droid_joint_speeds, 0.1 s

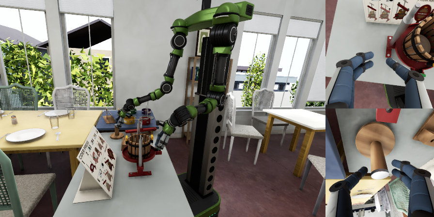R joints 27 6 62 -36 -34 -84, 530 -448 830, 47 9 -88, -4 100 8, 54, tips 0 -36 146, 12 35 147, -12 35 146. L joints 14 -9 98 46 -89 46, 481 207 942, 48 -11 -87, -31 -95 -5, 27, tips 0 23 145, 12 -22 147, -12 -21 146. Torso joints 819. Base. Camera 900 920 1386, -51 -82 -27, -86 51 5

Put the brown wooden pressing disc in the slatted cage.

[0.00, 0.00, -0.01, 0.00, 0.00, 0.00, 0.57, 0.000, 0.000, 0.000, 0.000, 0.000, 0.000, 0.000, 0.000, 0.000, 0.00, 0.00, 0.00, 0.00, 0.00, 0.00, 0.78, 0.000, 0.000, 0.000, 0.000, 0.000, 0.000, 0.000, 0.000, 0.000, 0.000, 0.000, 0.000, 0.00]
